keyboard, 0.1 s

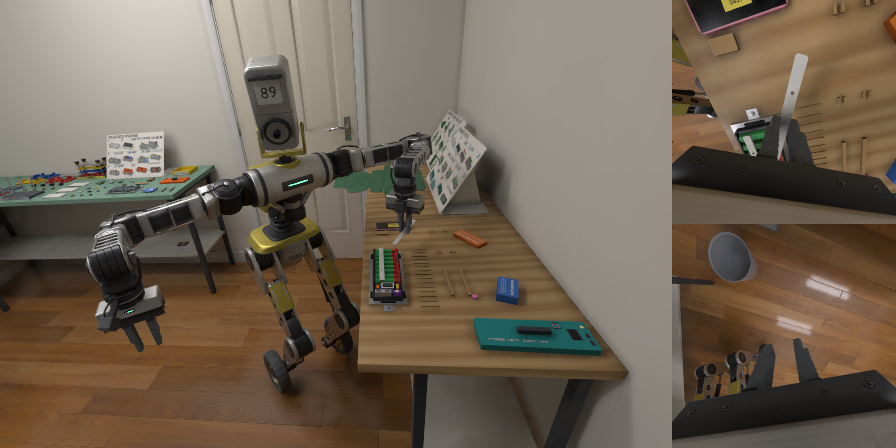R -459 520 512, -1 100 0, -91 0 -42, 27. L 180 525 936, 0 100 1, 85 0 -53, 13. Base. Camera 612, -4 46 89, 100 9 0

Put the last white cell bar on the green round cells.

L> a13 s23 q6 x13
